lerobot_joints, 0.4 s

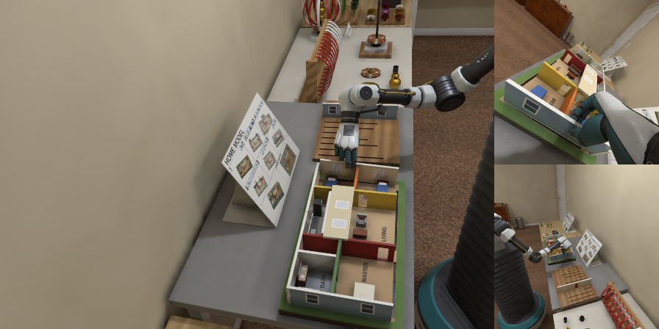R joints 23 23 83 60 -84 -59, 513 -274 110, 6 10 -99, 50 86 11, 3, tips 15 38 124, 24 56 125, 6 56 125, -10 41 60, -21 40 55. Torso joints 449. Base. Camera 1032 792 1078, -12 -77 -62, -96 24 -12
{"j1.pos": 22.9, "j2.pos": 23.0, "j3.pos": 82.7, "j4.pos": 59.8, "j5.pos": -84.5, "j6.pos": -59.4, "grip.pos": 3, "thumb_x.pos": 15.4, "thumb_y.pos": 38.4, "thumb_z.pos": 123.8, "index_x.pos": 24.0, "index_y.pos": 55.9, "index_z.pos": 125.3, "middle_x.pos": 6.1, "middle_y.pos": 56.2, "middle_z.pos": 124.8, "ring_x.pos": -10.2, "ring_y.pos": 40.6, "ring_z.pos": 60.5, "little_x.pos": -20.7, "little_y.pos": 39.6, "little_z.pos": 54.6, "t1.pos": 448.9, "forward.pos": 0.0, "left.pos": 0.0, "turn_left.pos": 0.0}

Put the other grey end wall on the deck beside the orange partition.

{"j1.pos": 22.8, "j2.pos": 22.7, "j3.pos": 82.6, "j4.pos": 59.0, "j5.pos": -84.3, "j6.pos": -59.1, "grip.pos": 0, "thumb_x.pos": 17.6, "thumb_y.pos": 57.7, "thumb_z.pos": 116.5, "index_x.pos": 21.5, "index_y.pos": 46.7, "index_z.pos": 121.9, "middle_x.pos": 5.5, "middle_y.pos": 47.8, "middle_z.pos": 120.7, "ring_x.pos": -10.5, "ring_y.pos": 40.7, "ring_z.pos": 60.3, "little_x.pos": -20.0, "little_y.pos": 39.7, "little_z.pos": 54.5, "t1.pos": 448.9, "forward.pos": 0.0, "left.pos": 0.0, "turn_left.pos": 0.0}
